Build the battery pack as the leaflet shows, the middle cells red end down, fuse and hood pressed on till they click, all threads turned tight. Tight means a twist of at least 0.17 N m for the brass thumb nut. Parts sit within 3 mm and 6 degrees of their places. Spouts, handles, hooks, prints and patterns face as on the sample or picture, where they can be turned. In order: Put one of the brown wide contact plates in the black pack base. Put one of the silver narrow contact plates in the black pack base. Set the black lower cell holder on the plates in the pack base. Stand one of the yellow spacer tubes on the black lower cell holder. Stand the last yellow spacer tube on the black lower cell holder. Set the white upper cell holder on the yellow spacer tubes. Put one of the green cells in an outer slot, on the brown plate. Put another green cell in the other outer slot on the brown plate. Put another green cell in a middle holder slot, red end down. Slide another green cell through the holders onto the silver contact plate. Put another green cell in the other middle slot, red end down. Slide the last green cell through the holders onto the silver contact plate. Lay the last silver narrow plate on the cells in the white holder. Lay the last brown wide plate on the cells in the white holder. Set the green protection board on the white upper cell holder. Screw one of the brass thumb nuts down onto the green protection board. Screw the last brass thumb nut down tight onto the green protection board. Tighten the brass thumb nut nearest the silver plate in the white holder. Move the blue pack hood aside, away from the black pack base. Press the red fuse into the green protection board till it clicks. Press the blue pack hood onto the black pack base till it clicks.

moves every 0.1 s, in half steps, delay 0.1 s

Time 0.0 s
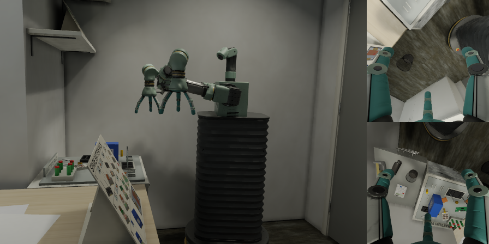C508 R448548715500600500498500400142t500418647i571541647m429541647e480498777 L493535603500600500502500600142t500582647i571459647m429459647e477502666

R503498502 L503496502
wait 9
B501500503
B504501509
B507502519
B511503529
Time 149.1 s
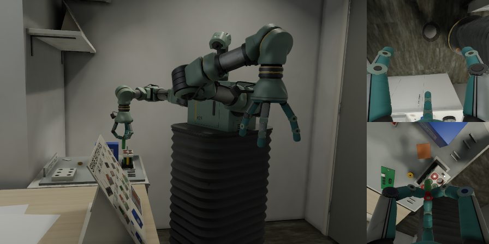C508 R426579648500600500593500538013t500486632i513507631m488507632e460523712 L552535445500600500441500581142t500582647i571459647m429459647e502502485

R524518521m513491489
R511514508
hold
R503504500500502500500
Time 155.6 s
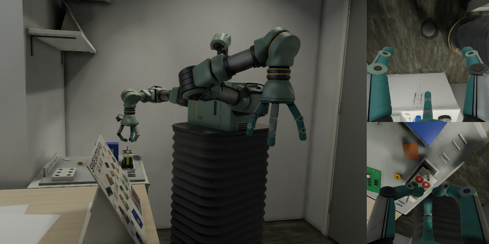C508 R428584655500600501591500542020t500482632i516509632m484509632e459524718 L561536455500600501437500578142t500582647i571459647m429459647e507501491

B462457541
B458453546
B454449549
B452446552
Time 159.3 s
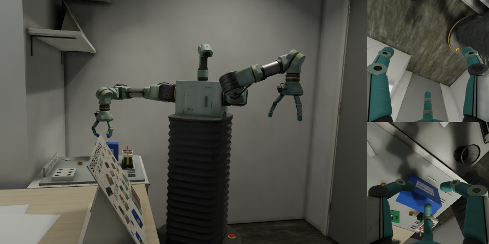C508 R386584685501600500598499519055t500464638i531518637m469518638e393523755 L615535582500600500407500536142t500582647i571459647m429459647e551502589

R414514471500626503500e479492452
R414514471499626502500e480490450
R416516472499626502500
R416516472499626502500
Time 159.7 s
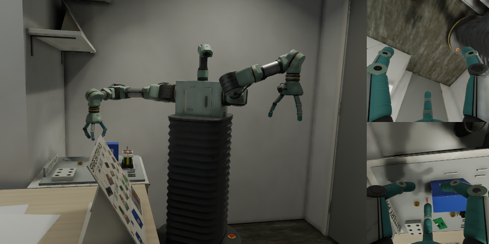C508 R372587680500600500588500453056t500464638i531518637m469518638e390523749 L615535582500600500407500536142t500582647i571459647m429459647e551502589

R416516472500628500500
R415514470500628500500
R415516470500626500500
R417520471500624503500e483488422
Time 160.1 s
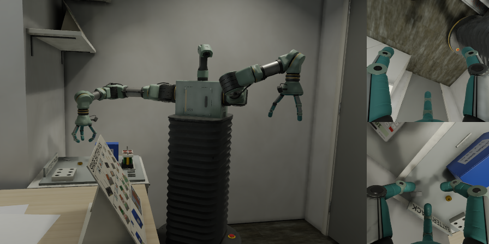C508 R358590676501600500537500407056t500464638i531518637m469518638e387521740 L615535582500600500407500536142t500582647i571459647m429459647e552502589

R421530472500616503500e484494421
R435552477500598503500e487502423
R450572483499576502500e491512428
R470578490499548502500
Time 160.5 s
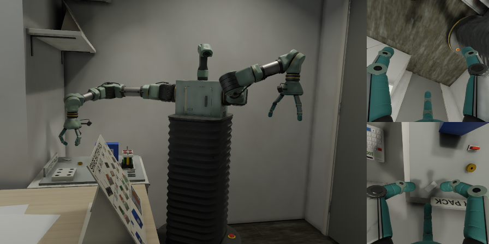C508 R345595671501600500474500403056t500464638i531518637m469518638e384520728 L615535582500600500407500536142t500582647i571459647m429459647e552502589

R485568496499526502500
R496548499
R500530503
R502514501
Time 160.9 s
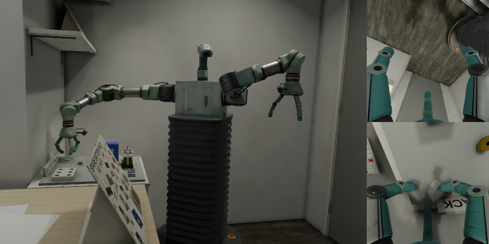C508 R341607670500600500454500411056t500464638i531518637m469518638e383522721 L615535582500600500407500536142t500582647i571459647m429459647e552502589

hold
R503500500
hold
hold
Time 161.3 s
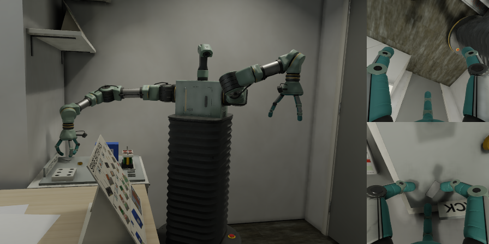C508 R341609670500600500454500411056t500464638i531518637m469518638e383523720 L615535582500600500407500536142t500582647i571459647m429459647e552502589

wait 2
R505508504
R506518505
R506522505
R506518502
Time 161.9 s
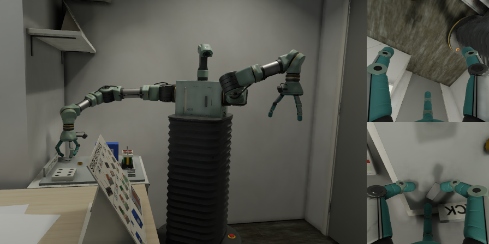C508 R341612670500600500454500411056t500464638i531518637m469518638e383524720 L615535582500600500407500536142t500582647i571459647m429459647e552502589

R504512501
R504508501
R502506501
hold
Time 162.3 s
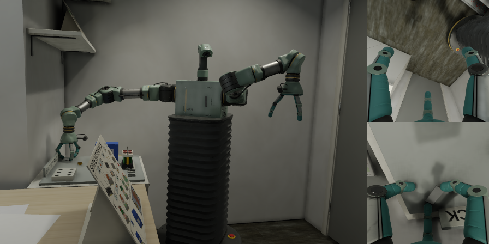C508 R341614670500600500454500411056t500464638i531518637m469518638e383525719 L615535582500600500407500536142t500582647i571459647m429459647e552502589

R502500501
hold
hold
R503502502
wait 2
R502502501
Rm500501500
Rt500499501
hold
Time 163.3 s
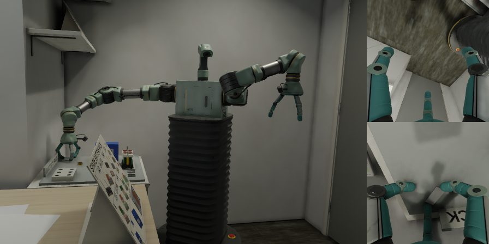C508 R341614670500600500454500411056t500464637i531518637m469518637e383525719 L616535582500600500407500536142t500582647i571459647m429459647e551502589

hold
Rm499501500
Rt500502499i497499496m503499496
Rt500503498i499499500m502499500
Rt500505499i495497499m505497499
R503502500t500507498i492495498m508495498
Rt500504499i494497498m506497498
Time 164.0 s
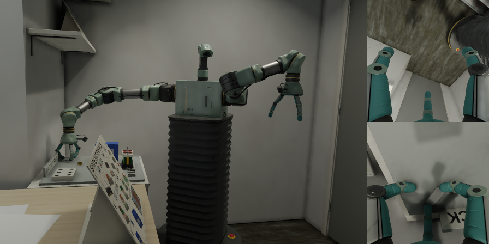C508 R341615670500600500454500411051t500467636i529516636m471517636e383525719 L615535582500600500407500536142t500582647i571459647m429459647e551502589

Rt500501499i495499498m505498498
Ri495499498m506498498
Rt500501500i494498498m507498498
Rt500501500i495499498m506498498
Rt500502499i493497497m508497497
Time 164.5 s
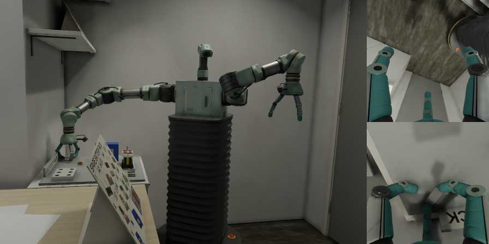C508 R341615670500600500454500411047t500471635i528515635m471515636e383525719 L615535582500600500407500536142t500582647i571459647m429459647e552502589

Rt500502499i492497497m509497497
R505500504m509497497
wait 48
R503502502
hold
hold
hold
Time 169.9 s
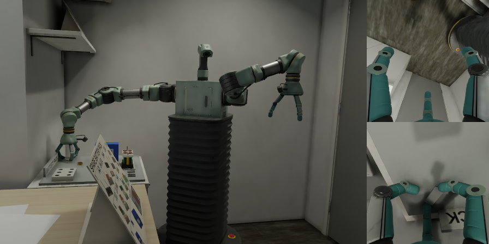C508 R341615670500600500454499411045t500473634i529513635m471514635e383526719 L616535582500600500407500536142t500582647i571459647m429459647e552502589

R505476504
R505446504
R506402502500498500500
R511370498500490500500
R528368493500472500500
